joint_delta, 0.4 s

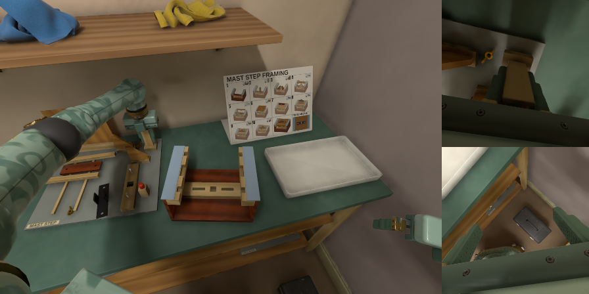R joints 26 60 -26 130 79 -105 80, 441 -311 144, 42 1 -91, 0 -100 -1, 110. L joints 69 42 -58 41 97 -97 -127, 574 486 56, 0 0 -100, 49 -87 0, 28. Torso joints 317. Base. Head 20 46. Camera 150 28 585, 65 24 -72, 34 -94 0

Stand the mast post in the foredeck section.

R499501500500500501500500 L502521502553517467543472 B500500500
